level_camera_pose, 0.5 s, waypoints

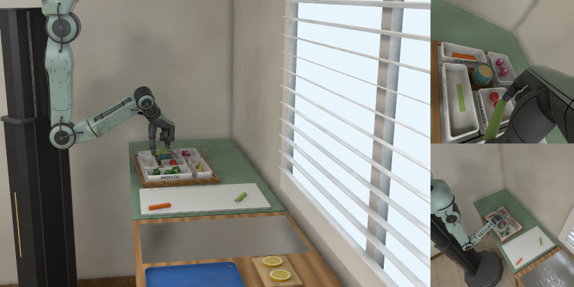R -226 621 2345, 1 100 -1, 51 1 86, 53, tips 19 7 149, 20 104 150, 8 53 80, -13 50 72. Base. Camera 743, 0 25 97, 100 0 0
R443655836501600499551501586053t500500500i500500500m500500500r500500500 B500500500

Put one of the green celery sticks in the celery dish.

R434658852500600500492500600038t500505500i500495500r500499501
